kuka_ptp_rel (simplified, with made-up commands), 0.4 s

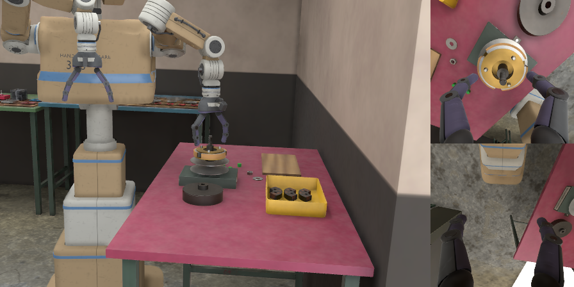R joints 127 -10 -98 98 -70 33 111, 284 7 280, 0 0 -100, 0 100 0, 126, tips 0 -74 146, 0 74 147. L joints 113 -15 119 125 59 3 -77, 304 409 146, 3 1 -100, 48 -88 0, 89, tips 0 53 146, 0 -53 146. Torso joints 541. Base. Camera 1871 270 513, -97 10 -23, 9 100 3

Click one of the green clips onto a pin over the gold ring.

R: PTP_REL {A1 0.01, A2 -0.09, A3 -0.03, A4 -0.13, A5 0.00, A6 0.04, A7 -0.04}
L: PTP_REL {A1 2.88, A2 2.61, A3 -4.67, A4 7.22, A5 1.05, A6 1.64, A7 -6.35}
L: GRIP(60.3)
L: SET_thumb({thumb_x 0.0, thumb_y -3.4, thumb_z -1.0})
L: SET_index({index_x 0.0, index_y 14.3, index_z -15.9})
